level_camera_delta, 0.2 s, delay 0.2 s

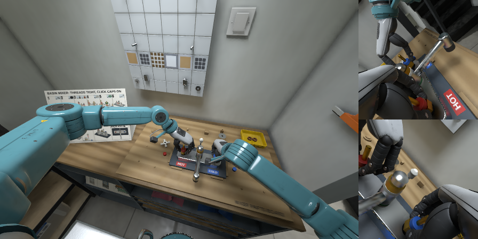R 168 497 290, 0 100 0, 9 0 100, 17, tips 15 31 124, 24 63 125, 6 63 125. L 20 498 327, 0 100 0, -99 0 16, 16, tips 16 -30 124, 24 -62 125, 5 -62 125. Base. Camera 577, 0 67 74, 100 0 0

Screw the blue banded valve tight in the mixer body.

R500500501499563500486t501503499i500499499m500499499 L501500500500565500486t500498499i500501500m500501500 B500500500
